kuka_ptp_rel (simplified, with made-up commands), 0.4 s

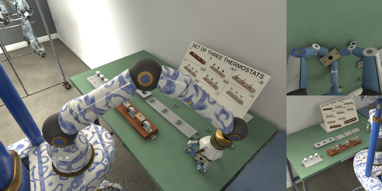R joints 15 52 -25 78 30 73 -104, 508 -204 854, -15 29 -95, 56 82 16, 32, tips 0 -24 132, 20 12 132, -21 13 132. Torso joints 512. Base. Camera 124 -490 1559, 34 68 -65, 89 -46 -2

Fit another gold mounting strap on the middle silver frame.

GRIP(24.0)
SET_thumb({thumb_x 0.0, thumb_y 1.9, thumb_z -1.1})
SET_index({index_x -3.4, index_y -1.7, index_z -2.4})
SET_middle({middle_x 3.8, middle_y -2.1, middle_z -2.0})
